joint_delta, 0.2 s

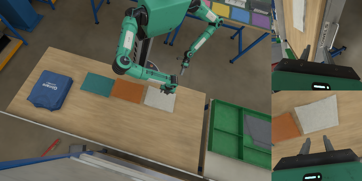R joints 94 35 -113 100 90 -69 -71, 582 -162 1077, 0 0 -100, 71 70 0, 43. L joints 24 60 -84 114 -26 -26 -15, 413 197 868, 60 -49 -64, -49 41 -77, 42. Torso joints 839. Base. Camera 833 -616 2123, -31 21 -93, 40 91 8

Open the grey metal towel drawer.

R505501502502505496500500 L506505494509503496500500 T475 B500500500
